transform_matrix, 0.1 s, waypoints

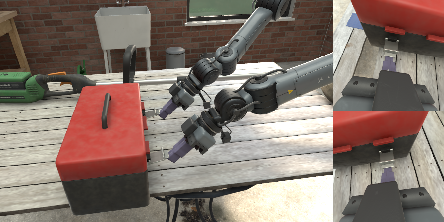R 641 -17 828, 71 0 -71, 0 -100 0, 0. L 640 207 829, 71 0 -71, 0 -100 0, 0. Camera 717 714 1280, -10 -85 -51, -99 13 -2
right matrix: 0.706 0.004 0.708 0.641 0.004 -1.000 0.002 -0.017 0.708 0.002 -0.706 0.828; gripper: 0.000
left matrix: 0.708 0.003 0.706 0.640 0.002 -1.000 0.002 0.207 0.706 0.000 -0.708 0.829; gripper: 0.000

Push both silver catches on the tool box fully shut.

right matrix: 0.716 0.004 0.698 0.644 0.006 -1.000 -0.001 -0.019 0.698 0.005 -0.716 0.838
left matrix: 0.719 0.002 0.695 0.643 0.002 -1.000 0.000 0.206 0.695 0.001 -0.719 0.838; gripper: 0.001
